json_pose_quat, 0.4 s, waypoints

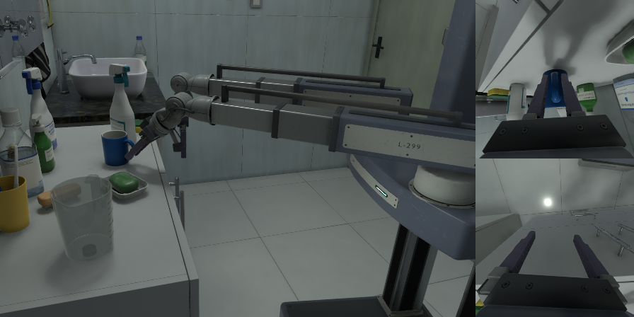R 636 -414 824, 0 0 -100, 0 100 0, 80. L 783 -223 891, 61 -34 -72, 49 87 0, 26. Camera 612 869 1350, -12 -91 -40, -99 12 3
{"right": {"position": [0.636, -0.414, 0.824], "rotation": [0.001, 0.000, -1.000, 0.000], "gripper": 0.080}, "left": {"position": [0.783, -0.223, 0.891], "rotation": [0.363, 0.235, 0.897, -0.094], "gripper": 0.026}}

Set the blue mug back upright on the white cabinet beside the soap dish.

{"right": {"position": [0.636, -0.414, 0.823]}, "left": {"position": [0.765, -0.214, 0.899], "rotation": [0.366, 0.235, 0.896, -0.095], "gripper": 0.075}}
